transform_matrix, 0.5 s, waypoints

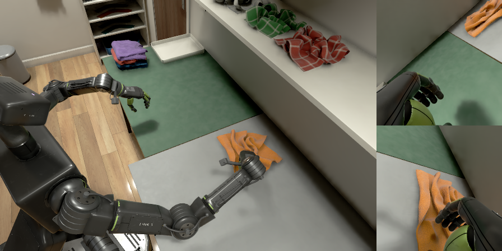R 618 -384 877, 3 3 -100, 82 57 4, 48, tips 15 16 124, 21 78 125, 4 79 125, -12 78 122, -27 81 109. L 498 149 939, 12 -6 -99, -92 37 -13, 43, tips 15 -18 124, 21 -75 125, 4 -76 125, -13 -76 122, -28 -78 109. Base. Camera 67 -625 1803, 45 47 -76, 72 -69 0
right matrix: -0.567 0.824 0.028 0.618 0.824 0.566 0.027 -0.384 0.006 0.038 -0.999 0.877; gripper: 0.048; thumb: 0.015 0.016 0.124; index: 0.021 0.078 0.125; middle: 0.004 0.079 0.125; ring: -0.012 0.078 0.122; little: -0.027 0.081 0.109
left matrix: -0.377 -0.918 0.118 0.498 -0.926 0.373 -0.055 0.149 0.007 -0.130 -0.991 0.939; gripper: 0.043; thumb: 0.015 -0.018 0.124; index: 0.021 -0.075 0.125; middle: 0.004 -0.076 0.125; ring: -0.013 -0.076 0.122; little: -0.028 -0.078 0.109
base: 0.000 0.000 0.000

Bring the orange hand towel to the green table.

right matrix: -0.583 0.812 0.022 0.630 0.813 0.582 0.024 -0.402 0.007 0.032 -0.999 0.867; thumb: 0.015 0.015 0.124; ring: -0.012 0.079 0.122
left matrix: -0.378 -0.918 0.118 0.498 -0.926 0.373 -0.057 0.150 0.008 -0.131 -0.991 0.939; gripper: 0.042; thumb: 0.015 -0.017 0.124; index: 0.021 -0.076 0.125; middle: 0.004 -0.075 0.125; ring: -0.013 -0.075 0.122; little: -0.027 -0.078 0.109
